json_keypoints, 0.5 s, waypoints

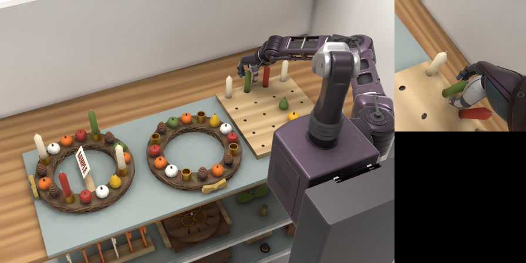R 644 -158 954, 0 0 -100, 97 26 0, 42, tips 12 12 105, 20 67 105, 5 67 105, -8 34 55, -18 33 50. Base. Camera -514 516 2074, 64 -27 -72, -40 -92 -1
{"arm": {"points": [644.0, -158.2, 1073.6, 614.2, -166.6, 953.6, 674.3, -150.3, 953.7], "thumb": [12.1, 12.0, 104.6], "index": [20.2, 66.6, 105.3], "middle": [5.0, 67.1, 105.5], "ring": [-8.3, 33.6, 55.5], "little": [-18.1, 33.1, 50.1]}, "base": [0.0, 0.0, 0.000]}

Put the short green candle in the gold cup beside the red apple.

{"arm": {"points": [643.9, -157.4, 1074.0, 624.5, -163.0, 954.0, 663.8, -152.3, 954.1], "thumb": [12.1, 24.0, 104.6], "index": [20.2, 54.5, 105.3], "middle": [5.0, 55.1, 105.5], "ring": [-8.3, 33.5, 55.6], "little": [-17.9, 33.1, 49.6]}, "base": [0.0, 0.1, 0.000]}
